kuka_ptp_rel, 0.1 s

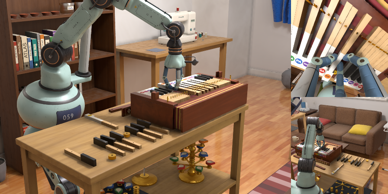R joints -28 28 82 -6 59 120, 480 260 122, 0 1 -100, 0 -100 -1, 14, tips 0 -14 147, 12 10 147, -13 9 147. Torso joints 162. Base. Camera 1543 -1056 602, -66 69 -30, 73 69 -1

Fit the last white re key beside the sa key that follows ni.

GRIP(0.4)
